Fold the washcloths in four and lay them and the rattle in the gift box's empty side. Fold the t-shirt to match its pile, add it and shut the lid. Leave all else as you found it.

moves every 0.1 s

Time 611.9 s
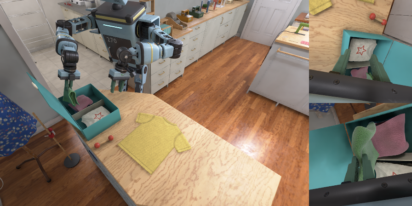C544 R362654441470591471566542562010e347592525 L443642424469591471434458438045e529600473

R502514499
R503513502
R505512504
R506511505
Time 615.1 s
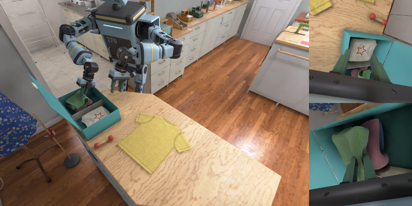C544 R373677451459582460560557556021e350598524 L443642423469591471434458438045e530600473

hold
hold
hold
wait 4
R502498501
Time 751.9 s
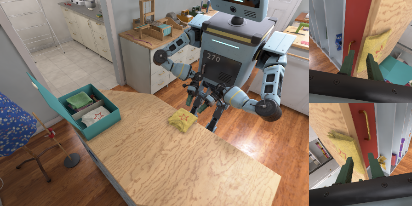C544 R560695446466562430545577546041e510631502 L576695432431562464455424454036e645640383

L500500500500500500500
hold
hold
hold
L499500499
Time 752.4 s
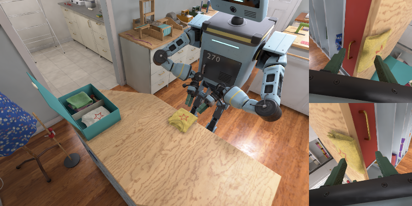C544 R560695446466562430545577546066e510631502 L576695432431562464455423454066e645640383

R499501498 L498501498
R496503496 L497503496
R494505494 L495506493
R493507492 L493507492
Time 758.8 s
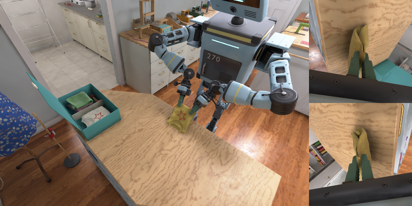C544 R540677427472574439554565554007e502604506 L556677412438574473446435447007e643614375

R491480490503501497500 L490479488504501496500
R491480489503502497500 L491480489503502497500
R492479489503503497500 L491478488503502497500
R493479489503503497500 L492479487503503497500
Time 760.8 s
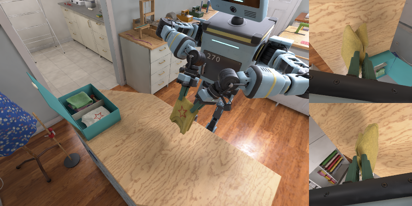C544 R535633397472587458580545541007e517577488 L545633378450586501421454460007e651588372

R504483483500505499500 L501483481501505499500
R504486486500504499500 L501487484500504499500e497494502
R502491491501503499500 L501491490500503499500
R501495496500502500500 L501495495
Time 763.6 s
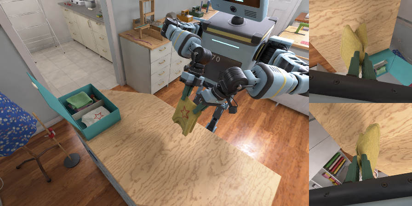C544 R536627390470587461582544536007e523576483 L546627370451587505418456464007e650587373

B501492502
B501489503
B501486503
B501483504
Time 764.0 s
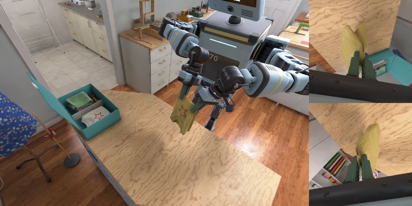C544 R534627392471587461582544536007e520576485 L543627373451587505418456464007e647587376

B502480504
B502478505
B502476505
B502474506
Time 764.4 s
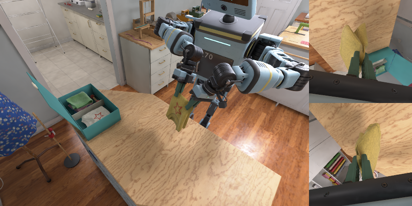C544 R528627397471587460582544537007e512576489 L537627378451587504419456462007e641587382

B502472506
B503469507
B503467507
B503466507
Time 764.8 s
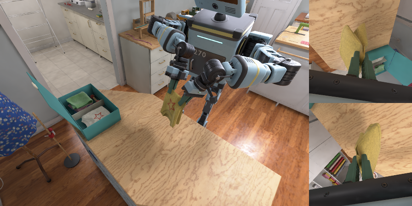C544 R519627404472587459581544539007e502575496 L529627384451587503419456461007e633587391

B503465508
B503464508
B503463508
B503462508
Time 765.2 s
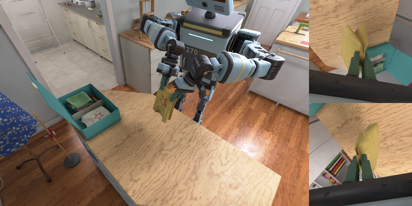C544 R509627411473587459580544541007e490576503 L520627392451587502420456459007e623587402

B503462508
B504462508
B504461509
B503461509
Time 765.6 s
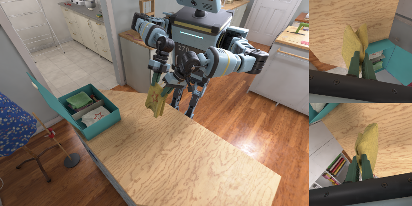C544 R498627419474587458579544543007e476576510 L509627400451587501421456457007e612587412

B503462508
B503463508
B503464508
B503465508
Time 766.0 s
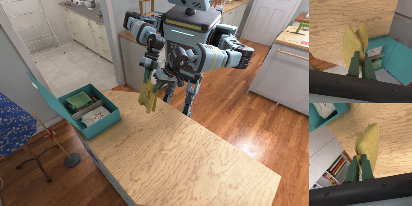C544 R487627426475587457578544545007e463576517 L498627408451587499423456455007e602587422

B503466508
B503467507
B503469506
B503471506
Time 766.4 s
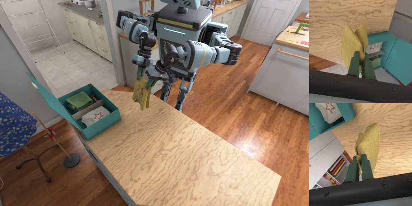C544 R477627432476587457577544547007e451576522 L489627414451587498424456453007e592587431

B502474506
B502475506
B502477505
B502480504
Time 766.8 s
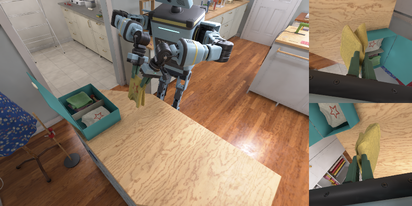C544 R469627437477587456576544548007e442576526 L482627419451587497424456452007e584587438

B501483504
B501486503
B501489503
B501491502
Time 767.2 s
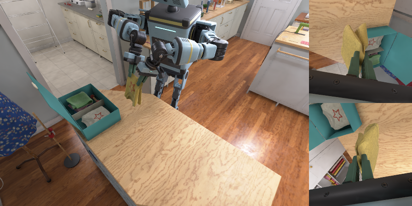C544 R465627439477587456575544549007e436576528 L477627421451587497425456451007e580587441

B500494501
hold
B501498501
B502496502
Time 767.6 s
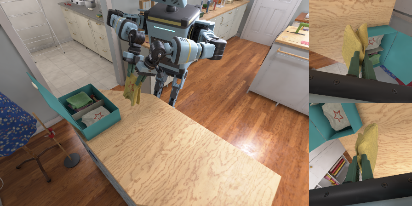C544 R464627440477587456575544549007e435576529 L476627422451587497425456451007e579587442

B504492503
B505488504
B507484505
B509481506
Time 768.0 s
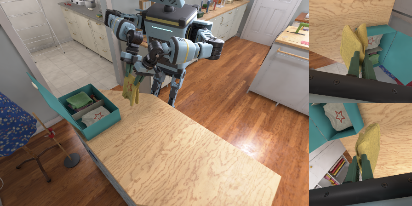C544 R460627440478587456575544550007e430576529 L473627422451587496426456450007e575587444

B510478507
B512475508
B513471510
B514469511
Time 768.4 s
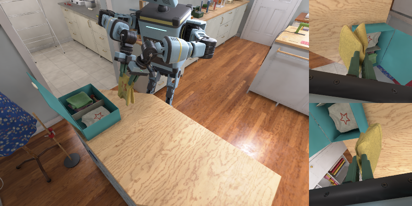C544 R451627440479587455573544552007e419576528 L464627422451587495427456448007e566587447

B515468511
B517466511
B517464512
B517463513
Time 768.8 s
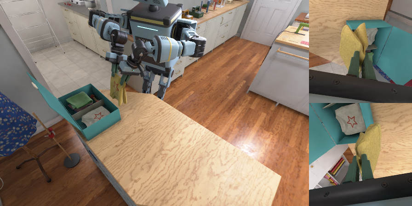C544 R439627439481587455571544554007e404575526 L453627422451587493429456445007e553587450

B517463513
B518463512
B517463512
B517463513
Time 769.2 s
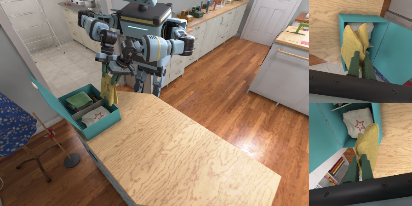C544 R426627439482587454569544557007e387575524 L440627422452587491431456443007e540587454

B517464512
B516466511
B515469511
B514471510
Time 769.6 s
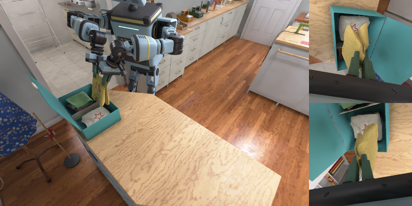C544 R413627437484587453567544560007e372576521 L428627422452587489433456440007e527587457

B513472509
B511475509
B510478508
B509482506
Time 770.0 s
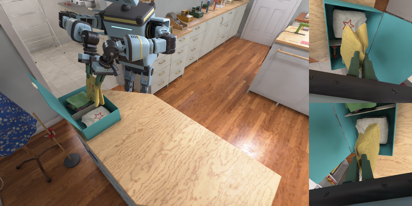C544 R404627436486587453566544561007e361576519 L420627421452587488435456439007e517587459

B507486505
B505489504
B503492502
hold
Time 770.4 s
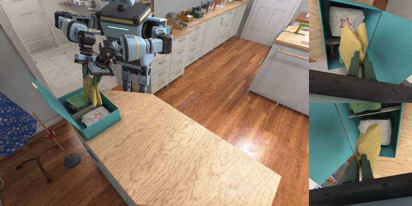C544 R401627435486587453565544562007e356576517 L416627420452587488435456438007e513587459

hold
hold
hold
hold
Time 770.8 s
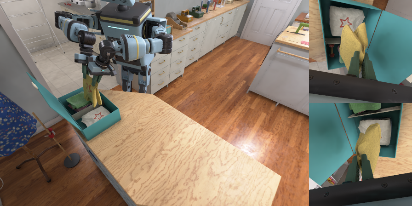C544 R401627435486587453565544562007e356576518 L416627420452587488435456438007e513587459

hold
hold
hold
hold
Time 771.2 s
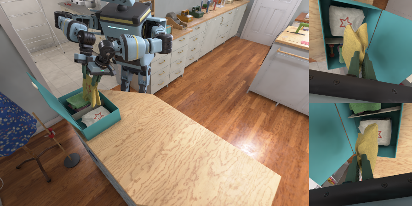C544 R400627436486587453565544562007e356576518 L416627420452587488435456438007e513587459

hold
hold
hold
hold
